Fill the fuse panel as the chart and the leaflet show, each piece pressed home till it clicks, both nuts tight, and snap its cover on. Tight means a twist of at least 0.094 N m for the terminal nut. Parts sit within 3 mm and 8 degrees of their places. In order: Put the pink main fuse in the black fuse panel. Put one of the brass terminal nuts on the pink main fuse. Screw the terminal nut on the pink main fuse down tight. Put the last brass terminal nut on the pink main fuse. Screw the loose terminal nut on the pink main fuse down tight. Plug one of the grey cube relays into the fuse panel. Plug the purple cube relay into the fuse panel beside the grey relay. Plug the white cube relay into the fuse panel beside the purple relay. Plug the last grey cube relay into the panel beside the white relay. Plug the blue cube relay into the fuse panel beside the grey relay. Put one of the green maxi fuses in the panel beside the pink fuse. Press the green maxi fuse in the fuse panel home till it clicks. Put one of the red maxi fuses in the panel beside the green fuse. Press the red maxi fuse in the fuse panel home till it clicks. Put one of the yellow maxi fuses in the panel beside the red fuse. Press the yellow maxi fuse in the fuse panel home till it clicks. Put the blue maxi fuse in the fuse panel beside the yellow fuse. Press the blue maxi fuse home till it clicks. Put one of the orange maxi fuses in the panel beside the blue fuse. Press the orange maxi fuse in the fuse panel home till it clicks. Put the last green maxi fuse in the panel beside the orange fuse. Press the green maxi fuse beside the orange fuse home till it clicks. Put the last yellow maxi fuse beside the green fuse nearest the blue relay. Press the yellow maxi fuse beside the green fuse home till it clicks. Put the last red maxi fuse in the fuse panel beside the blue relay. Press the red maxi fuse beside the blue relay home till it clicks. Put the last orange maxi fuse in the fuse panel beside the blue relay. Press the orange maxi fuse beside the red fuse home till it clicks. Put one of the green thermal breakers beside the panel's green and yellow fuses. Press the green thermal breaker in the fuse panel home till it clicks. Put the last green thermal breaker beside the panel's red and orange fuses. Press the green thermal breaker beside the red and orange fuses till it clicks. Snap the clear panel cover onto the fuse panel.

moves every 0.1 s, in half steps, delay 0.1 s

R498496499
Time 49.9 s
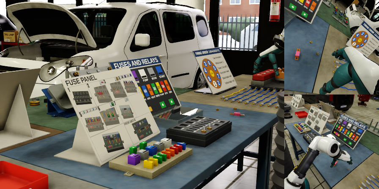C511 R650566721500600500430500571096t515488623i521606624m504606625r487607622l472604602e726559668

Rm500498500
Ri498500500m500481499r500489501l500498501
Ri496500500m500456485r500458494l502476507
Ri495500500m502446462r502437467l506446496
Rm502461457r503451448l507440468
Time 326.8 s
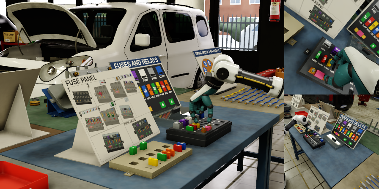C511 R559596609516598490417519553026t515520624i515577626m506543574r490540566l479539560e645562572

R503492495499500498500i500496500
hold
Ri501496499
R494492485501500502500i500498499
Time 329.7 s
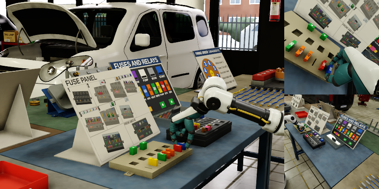C511 R536608566500600500416500554015t515525624i515567626m506543574r490540566l479539560e631581532

R504452499t501514496i502485495m500500497r500500497l501500497
R506428505t501516496i502484495m500500497r500500497
R508420514t501517496i502483495m500500497r500500497l501501497
R519434544m500500497r500500497
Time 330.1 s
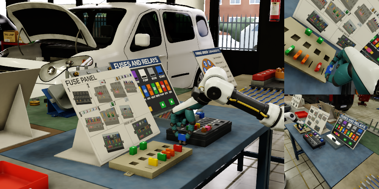C511 R537596567500600500416500554013t515526624i515565625m506544571r490540562l479539556e629579535

R533456576i503484495m500500497r500500497l500500498
R543478596t501517495m500500497r500500497l500500498
R546490599
R545494597m500500497r500501498l500501498
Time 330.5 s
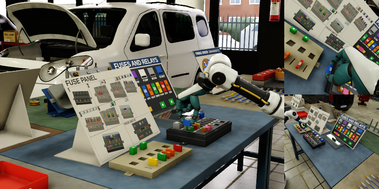C511 R544591585500600500416500554012t515527624i516565625m507544567r490540559l479540553e636574553

R543494598
R541496596m500500497r500501498
R543498596
R541504590m500501498r500501499l500501499
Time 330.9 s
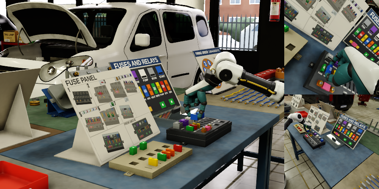C511 R552591605500600500416500554012t515527624i516566625m507544564r490541557l479541552e647565571

R536512581
R524528553
R512536526r499501499
R504526505
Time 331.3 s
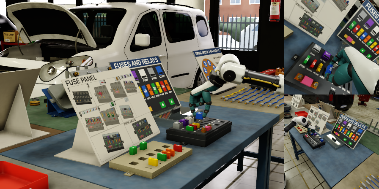C511 R558596617500600499416500554013t515527624i516566625m507545563r490542556l478541551e653561576

R502510499
R501498498
hold
hold
R499496498502502499500
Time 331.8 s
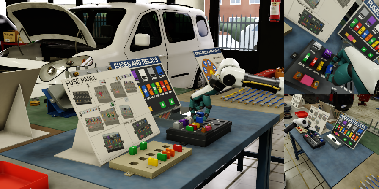C511 R558598618500600500416500554013t515527624i516566625m507545563r490542556l478542551e653561576

R497498497502504499500
R499502496502504499500t503517495r500501500
R501508496
R502510499
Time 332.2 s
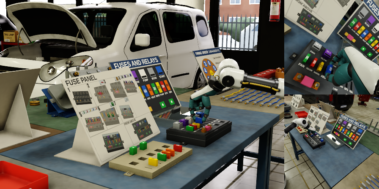C511 R557599617500600501417500556013t516527624i516566625m507545563r490543556l478542551e652562575

R502512499
R501514498
R501518498
R501520498
